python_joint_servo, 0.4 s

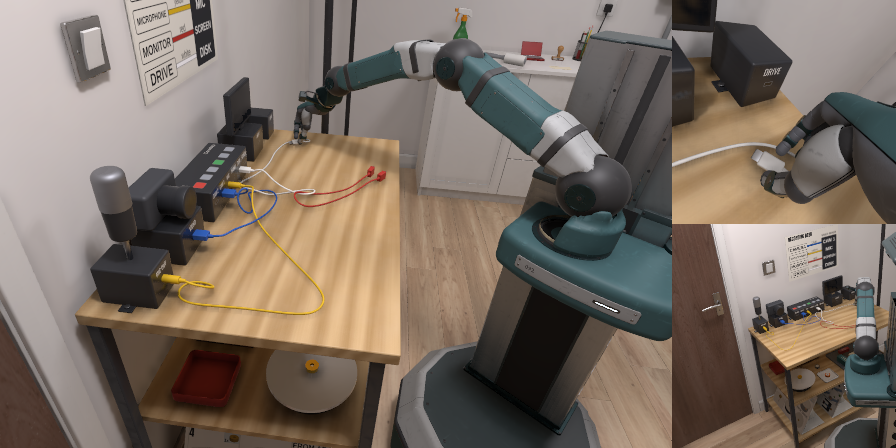R joints 93 59 55 26 27, 52 -783 24, 27 -12 -96, -40 -91 1, 12, tips 15 29 124, 16 66 125, 7 44 74. Torso joints 480. Base. Camera 858 134 525, -61 -57 -55, -70 71 5
arm.servo_j([1.617, 1.024, 0.965, 0.445, 0.469])
arm.gripper.move(0.012)
arm.move_thumb(0.015, 0.029, 0.124)
arm.move_index(0.016, 0.066, 0.125)
arm.move_middle(0.007, 0.044, 0.074)
torso.move(0.480)
base.move(0.000, 0.000, 0.000)

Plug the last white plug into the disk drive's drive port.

arm.servo_j([1.619, 1.047, 0.953, 0.432, 0.468])
arm.gripper.move(0.005)
arm.move_thumb(0.015, 0.034, 0.124)
arm.move_index(0.016, 0.061, 0.125)
arm.move_middle(0.006, 0.044, 0.074)
